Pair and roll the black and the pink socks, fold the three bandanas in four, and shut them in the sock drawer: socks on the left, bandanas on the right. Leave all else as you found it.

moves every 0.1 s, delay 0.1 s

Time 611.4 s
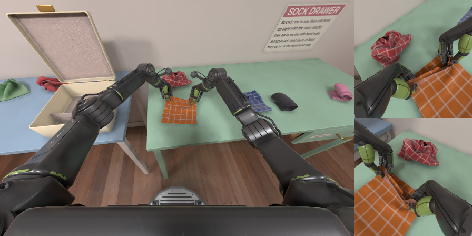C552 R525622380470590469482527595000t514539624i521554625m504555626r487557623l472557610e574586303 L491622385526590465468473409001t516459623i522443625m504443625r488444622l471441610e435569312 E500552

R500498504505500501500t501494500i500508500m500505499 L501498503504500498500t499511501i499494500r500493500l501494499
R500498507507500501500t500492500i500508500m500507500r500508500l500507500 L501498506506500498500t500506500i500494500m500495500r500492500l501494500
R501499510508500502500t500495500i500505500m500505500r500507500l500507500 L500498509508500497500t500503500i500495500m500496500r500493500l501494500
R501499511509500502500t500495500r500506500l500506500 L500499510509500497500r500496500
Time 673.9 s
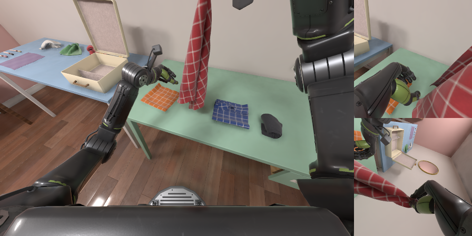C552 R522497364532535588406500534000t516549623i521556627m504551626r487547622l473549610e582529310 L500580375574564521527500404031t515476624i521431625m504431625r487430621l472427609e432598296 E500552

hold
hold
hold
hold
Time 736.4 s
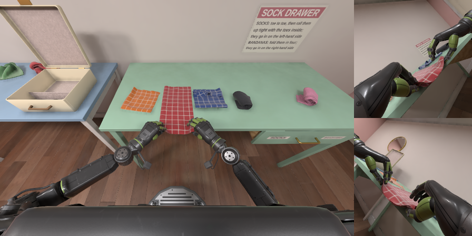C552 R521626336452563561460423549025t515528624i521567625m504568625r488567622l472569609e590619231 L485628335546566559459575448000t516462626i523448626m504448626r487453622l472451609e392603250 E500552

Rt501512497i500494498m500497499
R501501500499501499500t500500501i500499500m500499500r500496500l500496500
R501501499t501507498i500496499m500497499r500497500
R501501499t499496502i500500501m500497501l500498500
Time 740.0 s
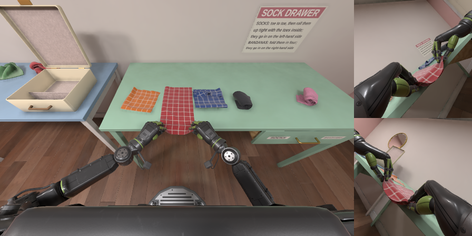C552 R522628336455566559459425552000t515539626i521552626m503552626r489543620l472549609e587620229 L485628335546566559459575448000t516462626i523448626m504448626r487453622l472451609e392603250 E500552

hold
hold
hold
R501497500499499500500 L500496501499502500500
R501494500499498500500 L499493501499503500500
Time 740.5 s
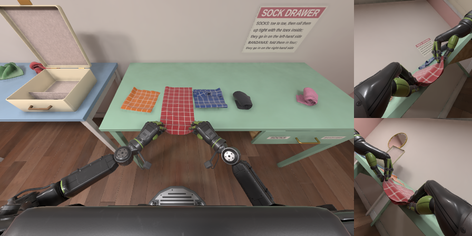C552 R522628336455567559459425553000t516539626i521551626m503552626r489543620l472549609e587620229 L485628335546566559459575448000t516462626i523448626m504448626r487453622l472451609e392603250 E500552

R501493501499498501500 L499492501499503500500
R501492500 L499492500499504500500
R502492500500499501500 L500491500499504499500
R501492500499498501500 L499492500499503499500
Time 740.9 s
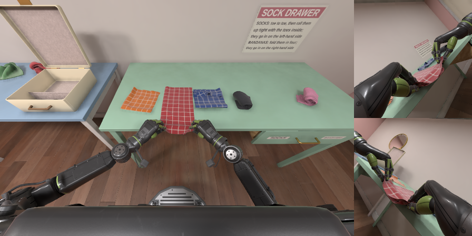C552 R522625336453567557458426553000t516539626i521552626m503551626r489543620l472549609e587620229 L484625335549567555456574449000t516462626i523448626m504448626r487453622l472451609e389600252 E500552

R501495500 L500495500499502500500
hold
hold
L500499499
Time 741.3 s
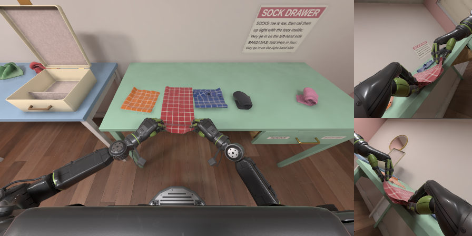C552 R523623336451567556458426553000t516539626i521552626m503551626r489543620l472549609e589619231 L484623335551568553455574449000t516462626i523448626m504448626r487453622l472451609e388597254 E500552

hold
hold
hold
R501499500 L501499500
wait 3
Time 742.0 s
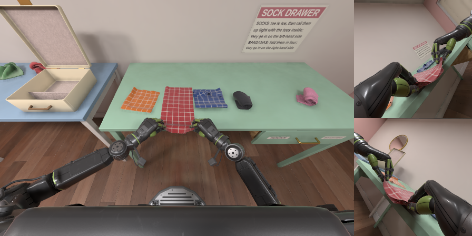C552 R523623336451567556458426553000t516539626i521552626m503551626r489543620l472549609e589619231 L484623335551568553455574449000t516462626i523448626m504448626r487453622l472451609e388597255 E500552

Le503505496
hold
Le505508492
hold
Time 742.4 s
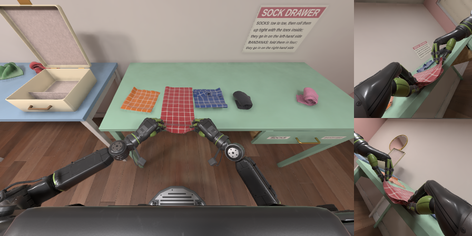C552 R523623336451567556458426553000t516539626i521552626m503551626r489543620l472549609e589619231 L484623335551568553455574449000t516462626i523448626m504448626r487453622l472451609e388598253 E500552

Le505507493
L500500500
hold
hold
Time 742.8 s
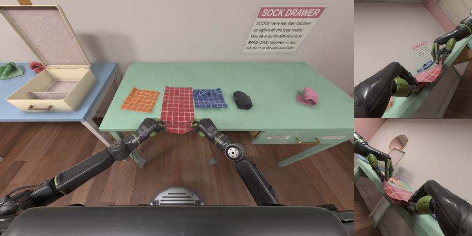C552 R523623336451567556458426553000t516539626i521552626m503551626r489543620l472549609e589619231 L484623335551568553455574449000t516462626i523448626m504448626r487453622l472451609e390601251 E500552

R501498501 L500497501499502499500
R501496502499499501500 L500495503498503498500
R501492505498498502500 L499492505497505496500
R501490506497497502500 L499490506496507495500
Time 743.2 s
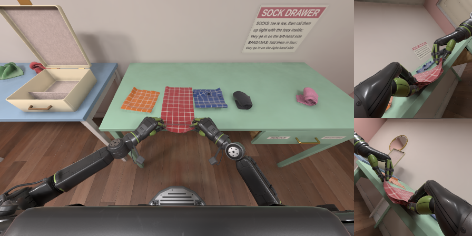C552 R523622337450567554458426553000t516539626i521552626m503551626r489543620l472549609e589619231 L484622336554567550455574449000t516462626i523448626m504448626r487453622l472451609e390600252 E500552

R501489507497497502500 L498489507496508495500
R501489507496497503500 L499489507496508495500
R501489507496496503500 L499489508496507495500e500496510
R501489506497497503500 L499490507496507495500
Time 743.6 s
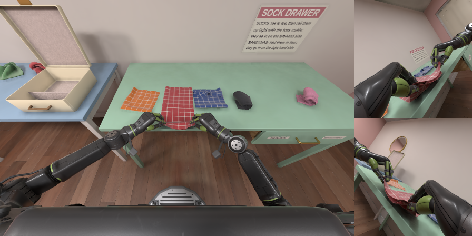C552 R523618340445568548459427555000t516539626i521552626m503551626r489543620l472549609e590619237 L484617339565565539455574450000t516462626i523448626m504448626r487453622l472451609e387595258 E500552

R501491505498498502500e500500509 L499492505497506496500
R501494503499498501500e499500506 L499494503498504497500
L500497501
L500498500
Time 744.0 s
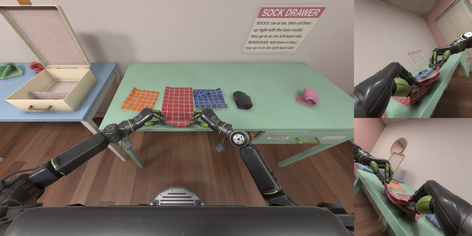C552 R523615342442568544458428556000t516539626i521552626m503551626r489543620l472549609e591619241 L484615341571563531456574450000t516462626i523448626m504448626r487453622l472451609e388595260 E500552

hold
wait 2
Le502503499
Le504507496
Le507511494
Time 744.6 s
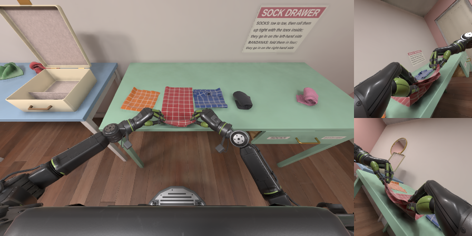C552 R523615342442568544458428555000t516539626i521552626m503551626r489543620l472549609e591618242 L484615341571563531456574450000t516462626i523448626m504448626r487453622l472451609e388596260 E500552

L501499499e510514492
Le513517490
Le515518489
Le518520489
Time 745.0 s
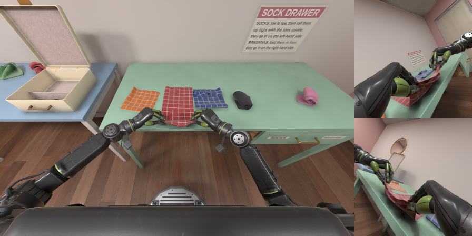C552 R523615342442568545458428555000t516539626i521552626m503551626r489543620l472549609e591618242 L484615341571563531456575450000t516462626i523448626m504448626r487453622l472451609e392601256 E500552

Le522522488
Le526523488
Le530523488
Le534523489
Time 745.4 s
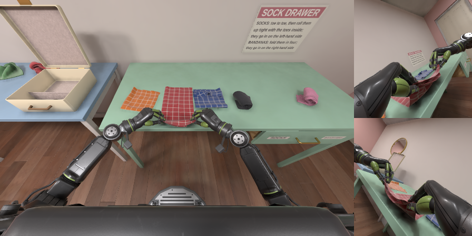C552 R523615342442568544458428555000t516539626i521552626m503551626r489543620l472549609e591618242 L484615341571563531456575450000t516462626i523448626m504448626r487453622l472451609e402611251 E500552

Le525515493
L500500500
hold
hold
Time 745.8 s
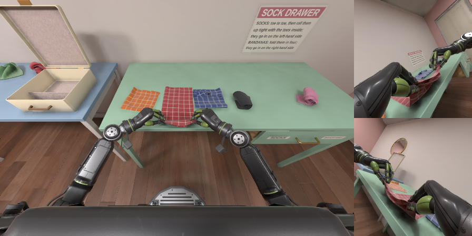C552 R523615342442568545458428555000t516539626i521552626m503551626r489543620l472549609e591618242 L484615341571563531456575450000t515462626i523448626m504448626r487453622l472451609e411617248 E500552

L500498499
R500499500499500500500
R500497502498501500500 L500497501498499502500
R500494504496501499500 L501495504496497503500
